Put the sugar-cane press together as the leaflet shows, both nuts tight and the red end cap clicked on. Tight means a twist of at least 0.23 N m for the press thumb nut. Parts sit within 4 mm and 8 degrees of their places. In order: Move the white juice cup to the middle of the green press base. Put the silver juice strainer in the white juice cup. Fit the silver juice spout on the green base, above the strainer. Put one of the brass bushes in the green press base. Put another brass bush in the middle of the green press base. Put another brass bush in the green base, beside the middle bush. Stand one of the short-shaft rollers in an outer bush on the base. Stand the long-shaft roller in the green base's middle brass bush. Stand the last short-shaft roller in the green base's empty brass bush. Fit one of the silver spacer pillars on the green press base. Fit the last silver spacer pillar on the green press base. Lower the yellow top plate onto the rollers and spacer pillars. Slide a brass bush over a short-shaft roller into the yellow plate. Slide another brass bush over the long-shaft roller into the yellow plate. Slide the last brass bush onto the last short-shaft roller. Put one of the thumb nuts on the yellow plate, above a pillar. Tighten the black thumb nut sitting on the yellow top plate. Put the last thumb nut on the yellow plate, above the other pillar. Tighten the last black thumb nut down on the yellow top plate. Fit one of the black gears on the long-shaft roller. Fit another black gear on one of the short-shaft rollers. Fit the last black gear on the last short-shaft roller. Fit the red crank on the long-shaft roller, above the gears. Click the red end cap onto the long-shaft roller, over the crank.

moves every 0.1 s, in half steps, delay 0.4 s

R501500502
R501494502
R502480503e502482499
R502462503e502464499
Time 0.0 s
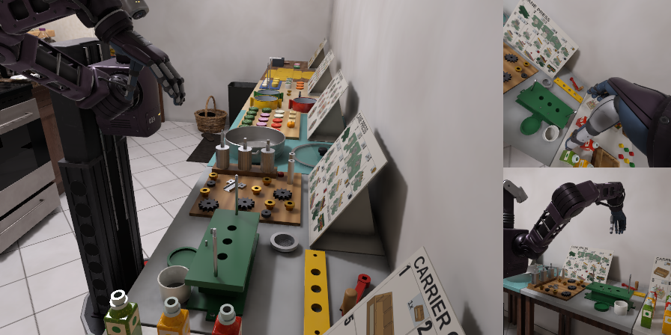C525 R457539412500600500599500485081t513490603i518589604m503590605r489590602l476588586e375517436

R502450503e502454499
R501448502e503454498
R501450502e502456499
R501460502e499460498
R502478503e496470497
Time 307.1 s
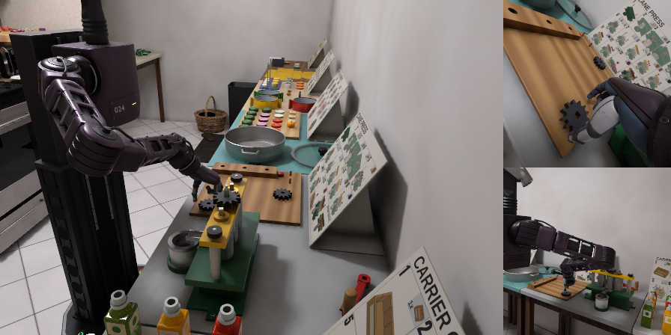C525 R472634481500600500596500528048t513498604i513580606m506537563r491534555l482533550e424568415

Ri500489500
Rt500511500i500490500
Rt500497500i500489500
Rt499500500i500498500
Rt500507499i501493499m500500498r500500499l500500499
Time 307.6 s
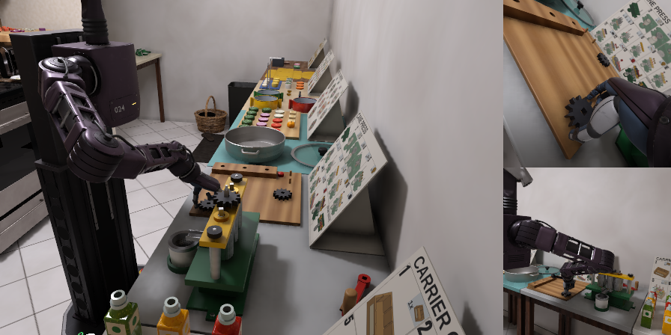C525 R472639481500600500596500528040t513504605i513575606m506537563r491534555l482533550e423572416

Rt501516499i502489498m500500497r500500497l500500498
Rt501517498i501486497
Rt501519497i501483497m500500497l501500498
R499500503m500500497r500500498l501500498
Rt501518497i502483497r500500498
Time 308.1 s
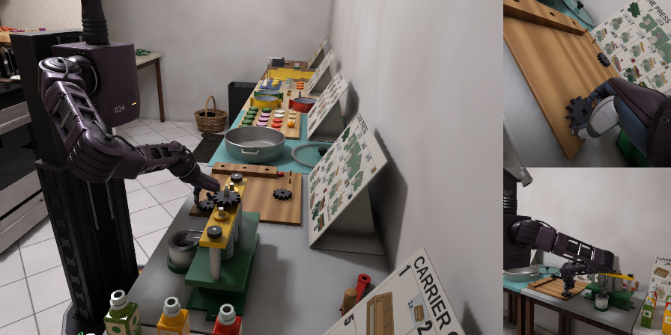C525 R472639481500600500596500528030t513509604i513566605m506537562r491534555l482533549e423572416

Rt501518497m500500497r500500498l500500498
Rt501516498i502485498r500500498l500500498
Rt501510499i501490499m500500498r500500498
Rt500509499i500492499m500500498r500501498l500501498
hold
R499496503i501491499
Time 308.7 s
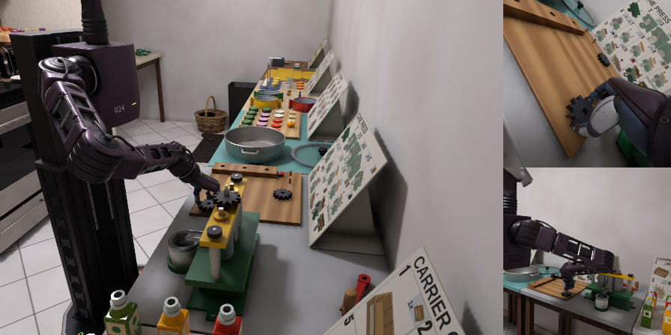C525 R472639481501600500596499528027t513512604i513565605m506537556r492534551l482533546e423572416

R500474500r500501499l500501500e503478494
R502446499e508456489
R504412491t501511499i501489498
R508386482498498501500t501513499i501487498m500501499l500500499
R514374464498496501500t501515498i501486497
R518374451500494500500t501517497i501484497r500501499e466394469
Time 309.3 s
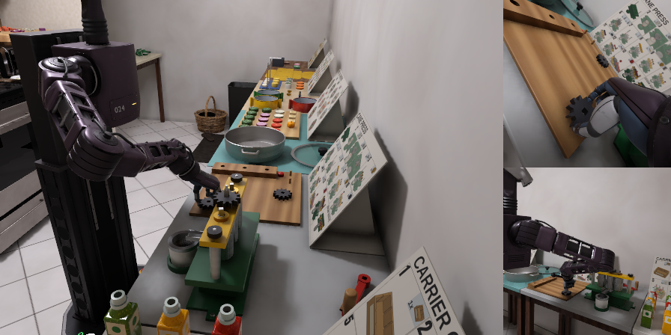C525 R472635481501600500596499528027t512511604i513565606m506537554r492535548l482535544e423570415

R525382438500494500500t501518497i502483497
R529392426500494500500t501519497i502482497
R536404413i502482496
R538414405500496500500
R540430397500496500500
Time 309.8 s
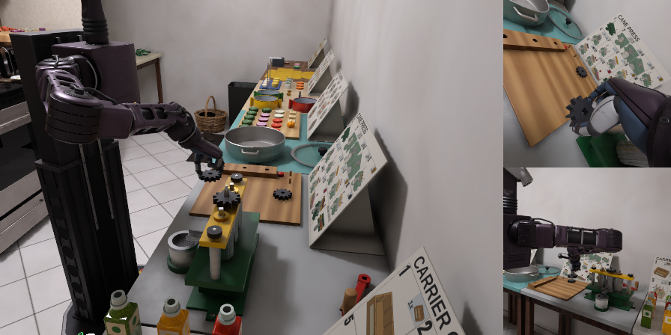C525 R475606472501600500595500531027t513512605i512565605m506538553r492536547l482535543e420549409

R543448393500496500500
R541478399500496500500
R534506414
R521524447497498499500
R508530477
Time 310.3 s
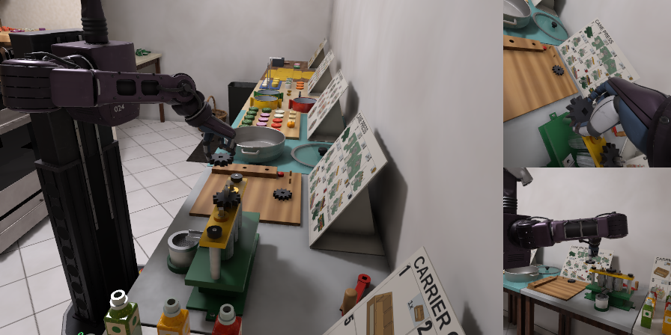C525 R486584444500600500594499535027t513512605i512564605m506538553r492537547l482535543e406533404

R501518497
hold
hold
hold
hold
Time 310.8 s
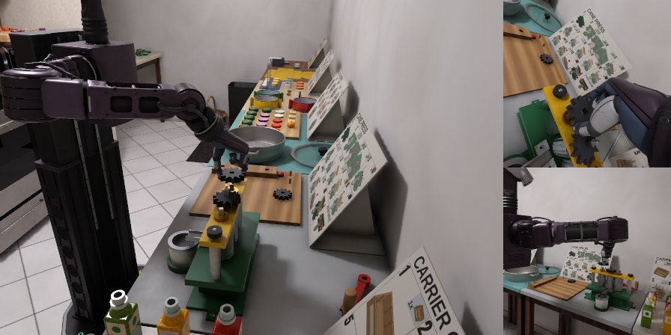C525 R492588431500600500593500536027t513512605i512564605m506538553r492537547l482535543e407537403

hold
hold
R498498505
hold
hold
R497498504
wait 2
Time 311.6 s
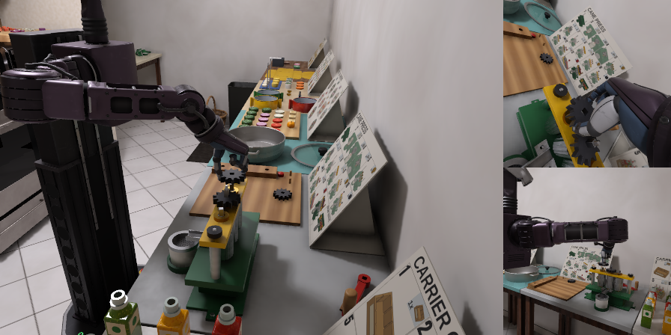C525 R492588431501600500593500536027t513512605i512564605m506538553r492537547l482535543e407538403

R497502504
R497506504
R497508504503500501500
R498508505
R498510505
R498510505
R497510504
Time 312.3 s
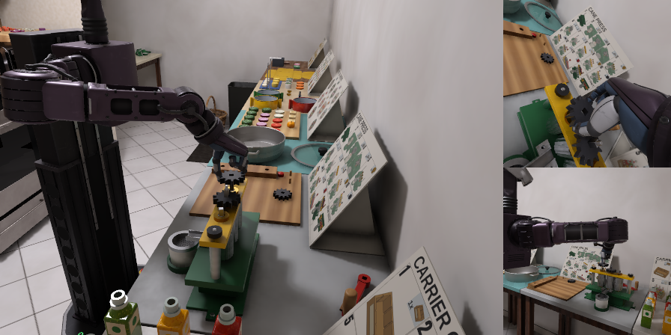C525 R491589431500600500593500536027t513512605i512564605m506538553r492537547l482535543e407538403

R497510504
R499510503e498496501
R499508503
R499508503
R497508504
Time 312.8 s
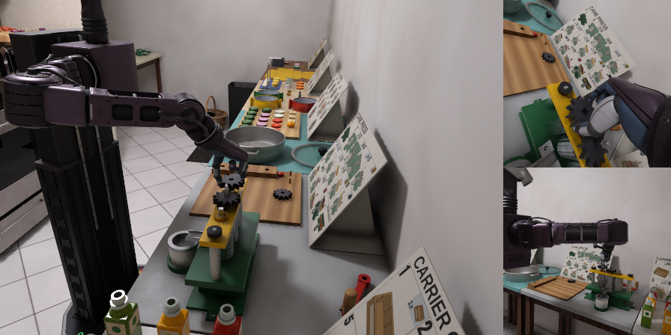C525 R491593432500600501593499536027t512512605i512564605m506538553r492537547l482535543e407540403

hold
R499500503
hold
hold
Rt501517497i502485497r500499500l500500501
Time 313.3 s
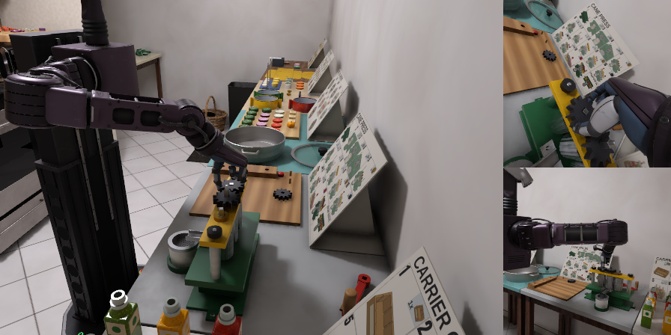C525 R491596432500600501593499536027t512512605i512564605m506538553r492537547l482535543e407540403

R499498503t501506500i501496500m500499504r499500502l500500502
Rt500494500i500508500m500498506r500499504l501498506
Rt500490500i500512500m500500506r500498505l500499504
Rt500489500i500513500m500500505r500499504
Rt500491499m500500504l500500501
Rt500497500i500502500r500500502l500500501
Rt501500500i500499500
Rt500502500l501500501
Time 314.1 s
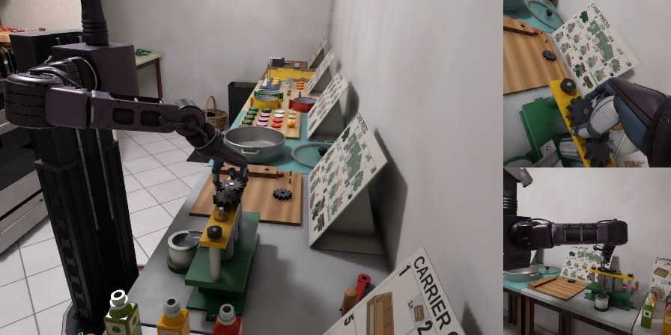C525 R491595432500600501593499536040t512503605i512576606m506537560r492534552l481533547e407540403

Rr500500501
hold
Rl500500501
Rr500499501
hold
R499496503
R499480503
R501462506t500496500i500503500
R511458524500502500500
R525464548499506498500
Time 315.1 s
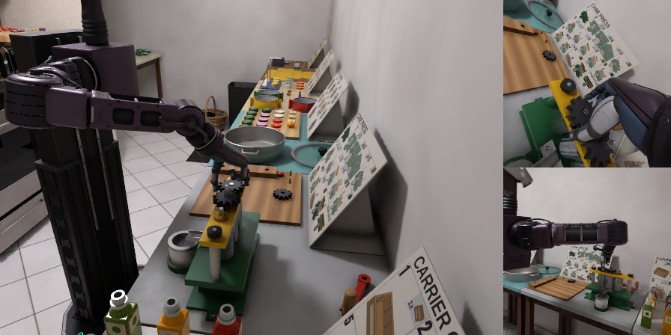C525 R491595432500600501593499536043t512502604i512577606m506536562r492534555l482533550e407540403

R543482577500512500500
R555500598500516500500
R561516608500520500500e589482551
R561526608500522500500
R560532606499524498500
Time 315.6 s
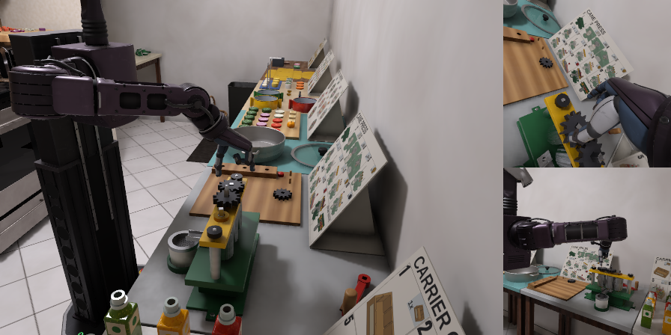C525 R495587438501600501594499533048t512498604i512580606m506536562r492534556l482533550e410536405

R557540605499526498500
R555548602499528498500
R556556599499528498500e582534596
R553564594499528498500e574542603
R550572589500526500500e561554604
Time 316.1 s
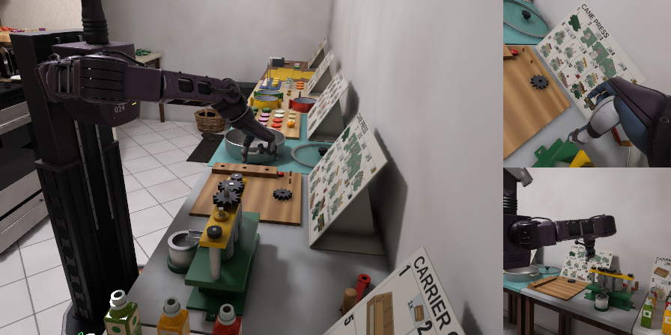C525 R512594468500600501599500512048t512498604i512580606m506536562r492534556l482533550e437535423

R545584580500524500500
R539592570499522498500e531590595
R527590551499516498500e513600575
R515584531499512498500e500594557
R507564512499508498500e493570536
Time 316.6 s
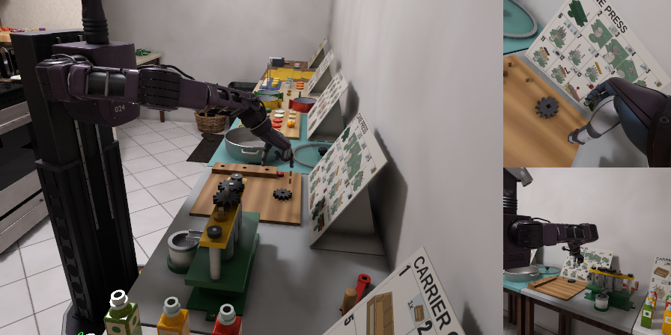C525 R524610490500600501600500491048t512498604i512580606m506536562r492534556l482533550e452544444

R502544503e491550521
R498522501e496528509
R497508499
hold
hold
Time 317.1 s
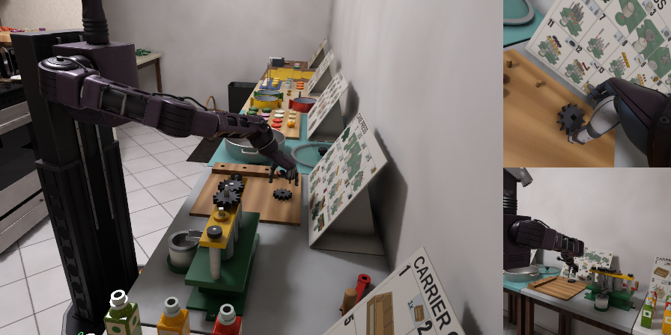C525 R530630500500600500598500479048t512498604i512580606m506536562r492534556l482533550e455565463

hold
hold
hold
R499500498
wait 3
R498510501
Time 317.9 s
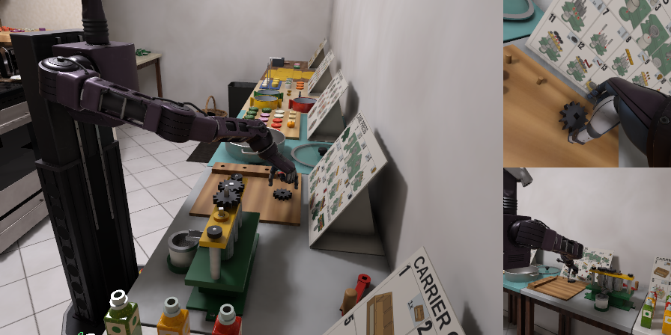C525 R530631499500600500598500479048t512498604i512580606m506536562r492534556l482533550e455569464

R496522500
R496528500e493526508
R497524499e493528508
R498520501e494524510
R498514501t500506500i500495500e498518508
R499508503t500512500i500489500e497512506
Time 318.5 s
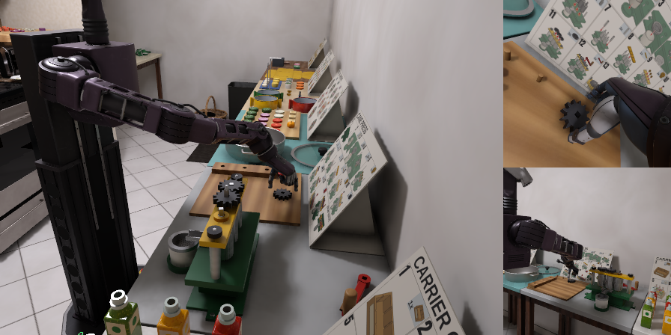C525 R529634499500600500598500479048t512498604i512580606m506536562r492534556l482533550e454570464

Rt500512500i500489500e497510504
Rt500511500i500490500
Rt500498500i500489500
Rt500501500i500498500
Rt501507500i501493499m500500498r500500498l500500499
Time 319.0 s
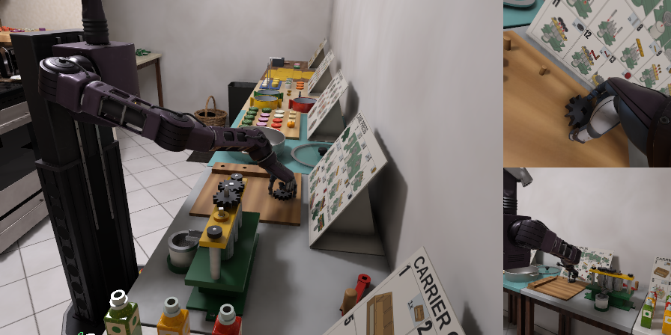C525 R529639499500600500598500479040t512503605i512575606m506536562r492534556l482533550e453576466

Rt501515499i502489498m500500497l500500498
Rt501517498i502487497r500500497l501500498
Rt501519497i501484497m500500497l501501498
Rt501519497i501484497m500500497r500500498l501501498
Ri501483497r500500498l500500498
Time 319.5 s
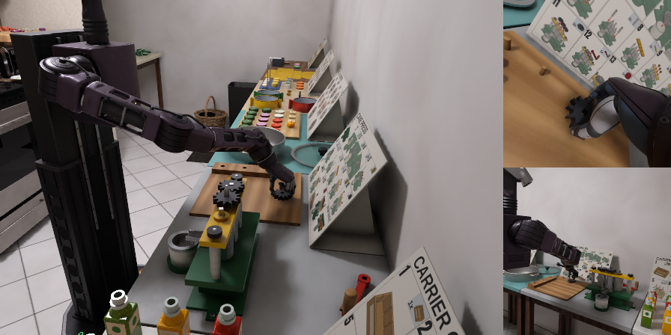C525 R529639499500600500598500479031t513508605i513566606m506536562r492534555l482533550e452576466

Rm500500497r500500498l500500498
hold
Rt501519497m500500497r500500498l500500498
Rt500513498i501488498r500500498
Rt500509499i500492499m500501498r500501498
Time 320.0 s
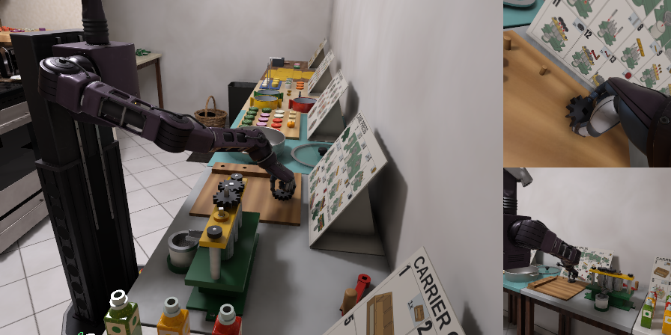C525 R529639499500600500598500479027t513512605i513565605m506537557r492533551l482534546e452576466

R497496499i501492499l500501499
R496476497m500501500
R495450491500498500500t500511499i501489499r500501499
R487420473500494500500t501513498i501488498
R476402454500492500500t501515498i501486498m500500499
R467394434500490500500t501516498i502484497r499501499
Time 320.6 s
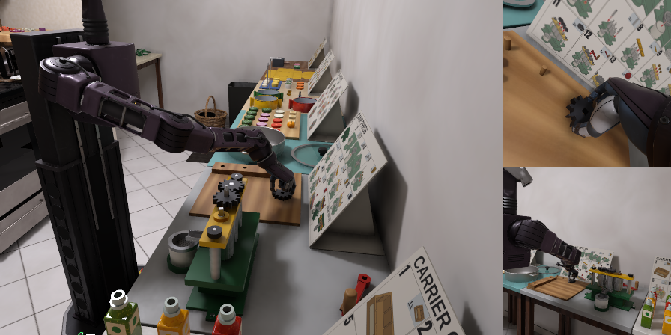C525 R529638499500600500598500479028t513511605i513565605m506538553r492534548l482535543e452576465

R461398423499486503500t501518497i502483496
R460406417499484503500t501519497i502482496e462442400
R458410413501482502500e453446405
R456414410501482502500e444448410
R454416406500480500500e440452419
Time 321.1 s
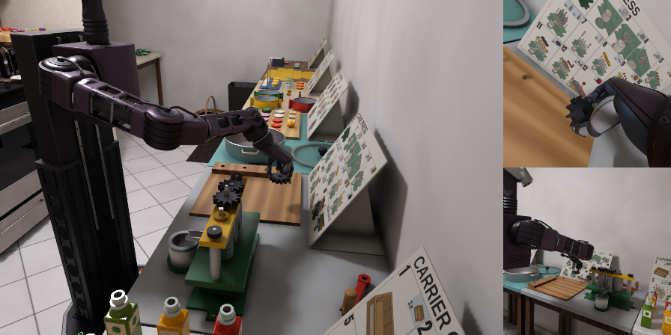C525 R524617487501600500599499485027t513512605i513565605m506538553r491535547l482535543e451567448

R453422405498480501500e433460425
R455426404500480500500e430462434
R453430400501480502500
R452434399501480502500
R450438395498480501500
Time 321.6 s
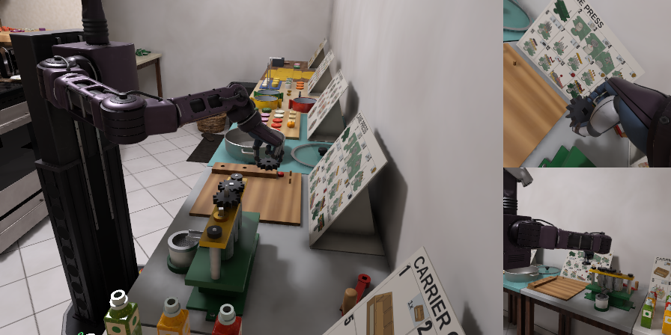C525 R514595464501600500600499502027t513512605i513564605m506538552r491536547l482535543e438554424

R449446393498480501500
R447456390500482500500
R446470388500484500500
R447496390500486500500
R452520399500486500500e451508482
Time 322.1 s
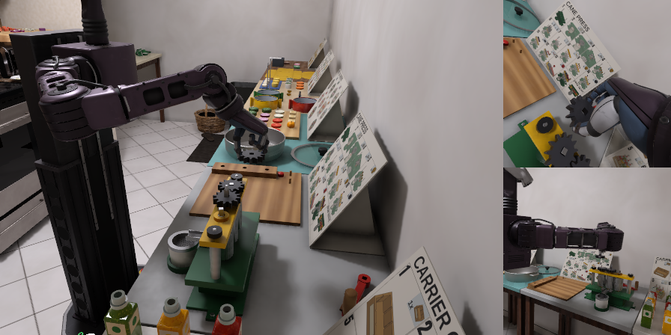C525 R500577434500600500598500521027t513512605i513564605m506538552r491536547l482535543e416546407

R463550427499490503500
R477566455498492501500
R490560483
R495540496
R497518502
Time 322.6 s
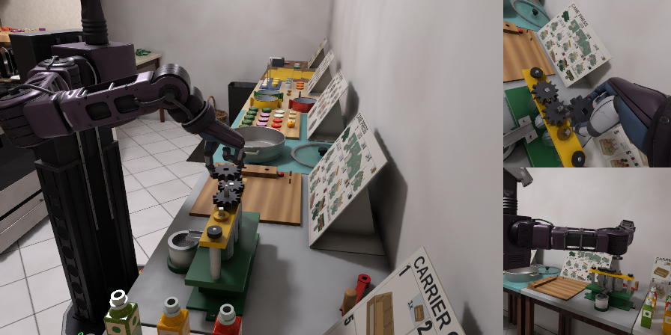C525 R488579407500600500594500533027t512512605i513564605m506538552r491536547l482535543e402548401

R497504504
hold
hold
hold
hold
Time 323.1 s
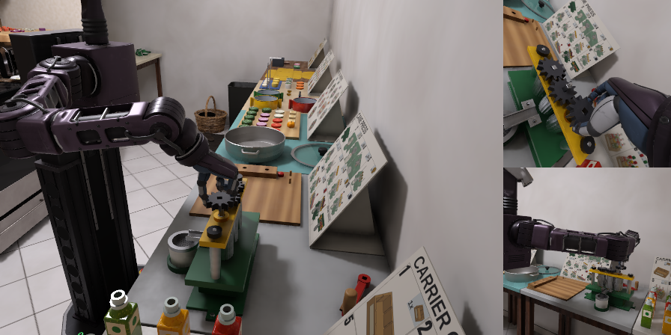C525 R487589404500600500594500535027t512512605i513564605m506538552r491536547l482535543e400552401

hold
R500496504
hold
R498496505
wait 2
R499498503
R500502504
R500506504502500499500
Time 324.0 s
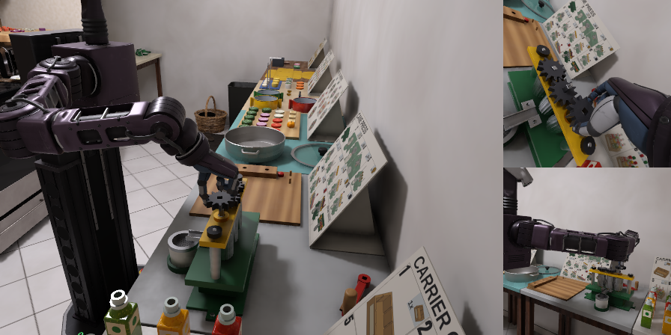C525 R487588404500600500594500535027t512512605i513564605m506538552r491536547l482535543e400552401

R501508506
R500508504502500499500
R500508504
R499508503
R499510503
R499510503
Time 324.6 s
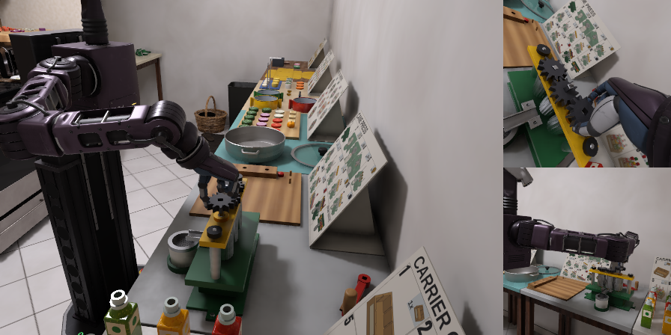C525 R487591405501600501594499535027t512512605i513564605m506538553r491536547l482535543e400553401

R499508503
R499508503
R499510503
R499508503
hold
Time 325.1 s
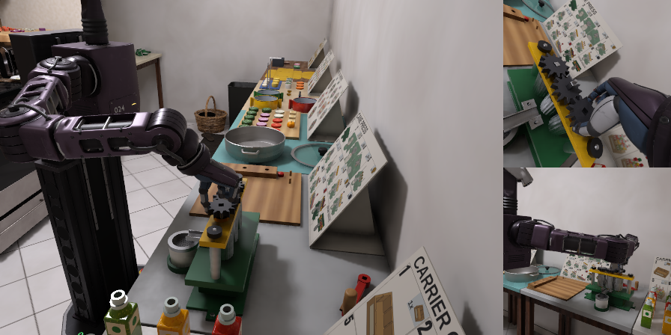C525 R487593405501600501594499535027t512512605i513564605m506538552r491536547l482535543e400554401

hold
R497498504
Rt501516498i501485498m500500501r500500501
Rt500505500i500497500m500499505r501498502l501499503
R499496503t500493500i500509500m500501506r500499505l501497504
Rt500490500i500512500m500499508r500499504l500499504
Rt500489499i500513499
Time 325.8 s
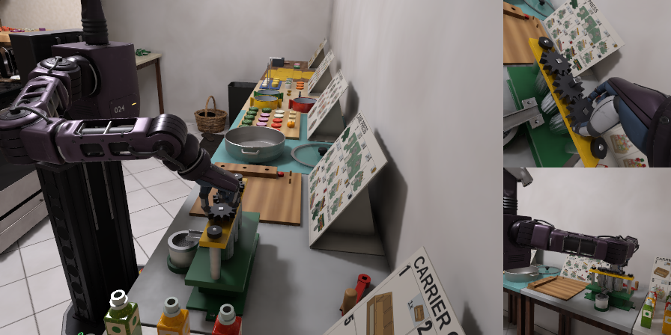C525 R487596405501600501594499535027t512512605i513565605m506538553r491536547l482535543e400555401

Rr500500502l500500501
Rt500498500i500502500l501499502
Ri500499500r500500502
Rr500500502
hold
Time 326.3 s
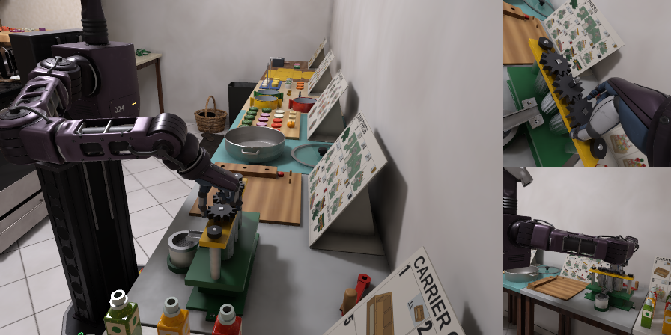C525 R487595405501600501594499535043t512502604i512577605m506536561r491534552l482533548e400555401

Rr500500502
Rr500500501
hold
Rl500501501
R499498503
R499486503
R499476503
R499474503
R497478504
hold
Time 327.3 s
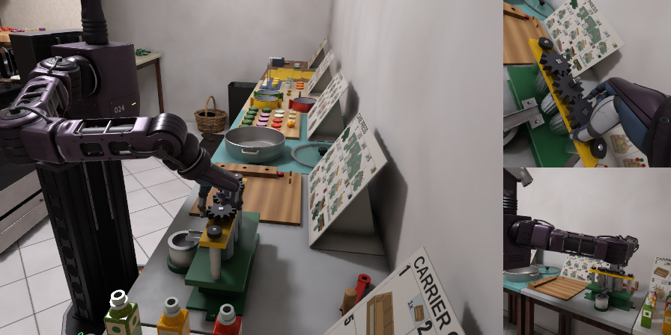C525 R487595405501600501594499535043t512501605i512577605m506536562r492534555l482533550e400555401

R499494503
hold
hold
hold
Rt500499500i501502501m499500504
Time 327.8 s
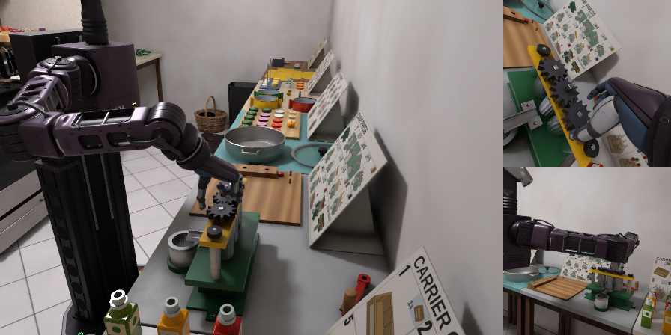C525 R487590405501600501594499535043t512501605i512577605m506536562r492534555l482533550e400553401

Rt500495500i503506501m499502518
Rt500491499i505507500m499520535
Rt501490499i506508499m500547538
Ri505505498m501545524
Rm501534507
Rm501516500
hold
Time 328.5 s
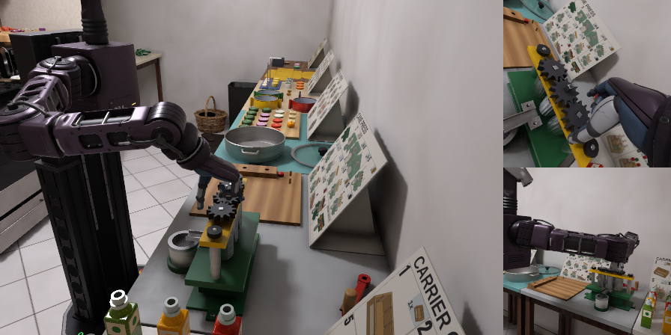C525 R487590405501600501594499535057t512495604i516584606m504545590r492534555l482533550e400553401

Rm500503500
hold
R499498503t499509501i500497500m500494500
R499486503t499516501i500490500m500488500
R499474503m500488500
R499472503t500511500m500488500
R499480503t500512500i500493499m500488500
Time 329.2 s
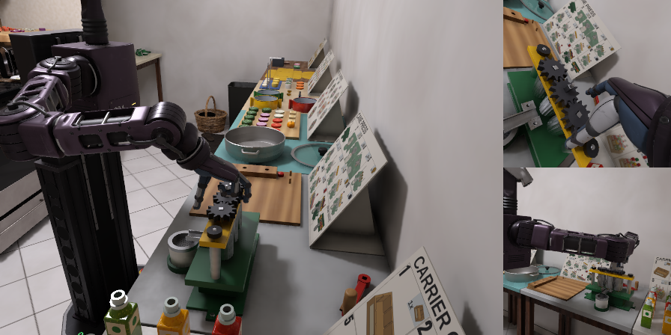C525 R487590405501600501594499535081t513490603i520585605m505590605r492534555l482533550e400553401

R499490503t500507500i500490500m500488500
Rt500506500i500489500m500495500
Rt500503500i500496500m500495500
Rt500501500m500498500
Rt500502500i500498500m500497500 B500500501
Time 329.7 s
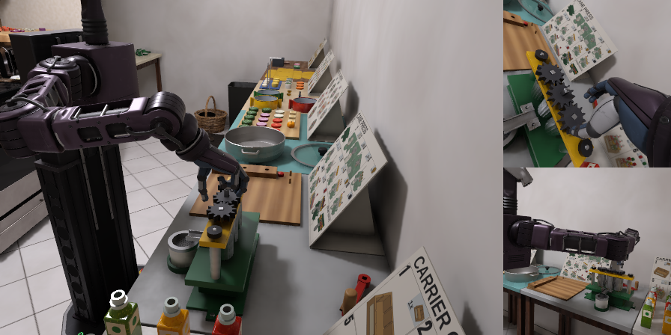C525 R487586405501600501594499535048t512511605i520572606m505570605r492534555l482533550e401552401

Rt501505499i500495499m500497499l500500499 B503498508
Rt501500500i500499500m500499500 B507494520
Rt500499500i501500500 B512490535
Rt500498500i500501500 B517486549
B521483560
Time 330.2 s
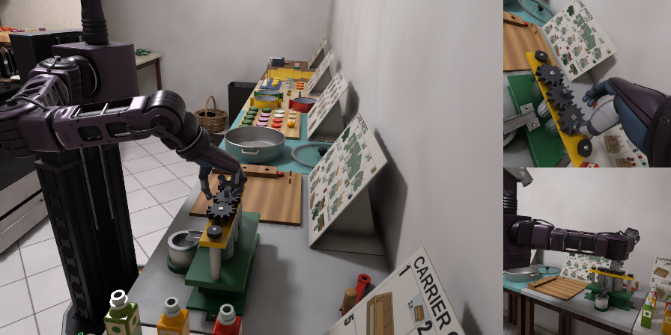C525 R488585405501600501593499536037t512515605i520564606m505564605r492534555l482533550e401552401

B524481568
B525481572
B525481572
B525481571
B523482566
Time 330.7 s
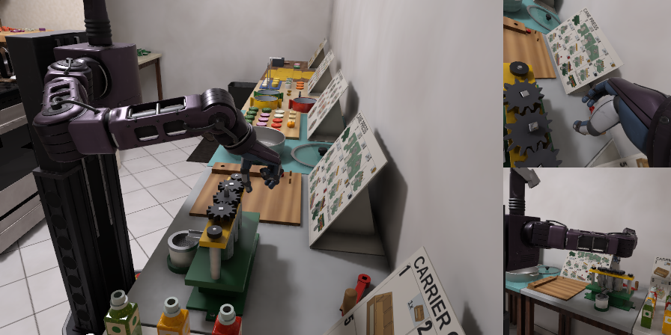C525 R514585417501600501585499553035t513515604i520563605m505563605r492534555l482533550e430552396

B520484556
B516487545
B511491533
R495496503 B506496518
hold
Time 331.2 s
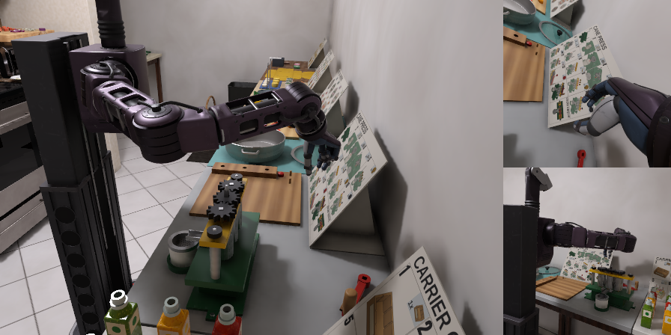C525 R543586438500600501570499571035t513515604i520563605m505563605r492534555l482533550e462552398

hold
hold
hold
hold
hold
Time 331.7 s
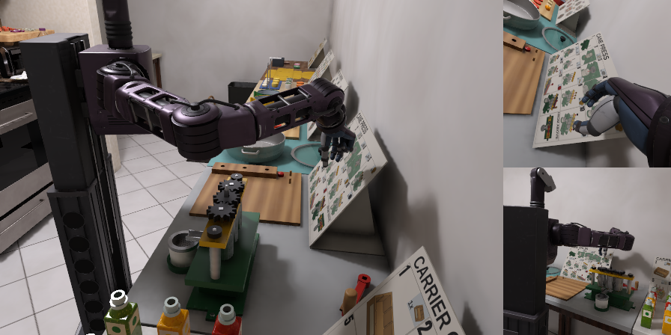C525 R551585447500600501564499577035t513515604i520563605m505563605r492534555l482533550e478552401

hold
R499512482500508500500
R504530459500518500500
R509548426500538500500
R512560404500558500500
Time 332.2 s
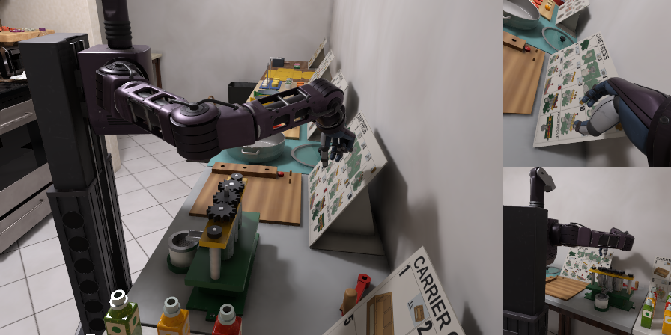C525 R551585447500600501564499577035t513515604i520563605m505563605r492534555l482533550e477552402

R513566389497576499500
R514566386497588499500
R513568389497594499500
R514572391499596498500
R515580397499590498500e511522512
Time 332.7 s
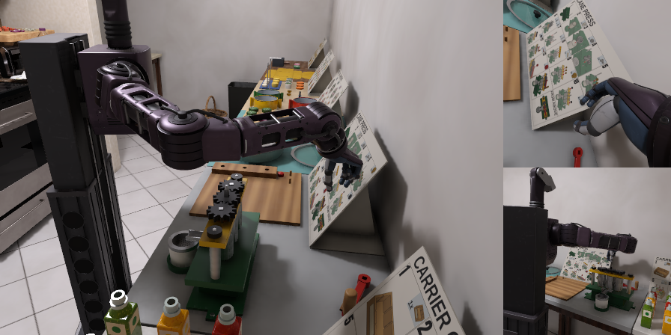C525 R554597430500600501586499552035t513515604i520563605m505563605r492534555l482533550e472554397

R513588405498584501500
R512588427497568499500
R507584452497548499500
R502566476497528499500
R498546492
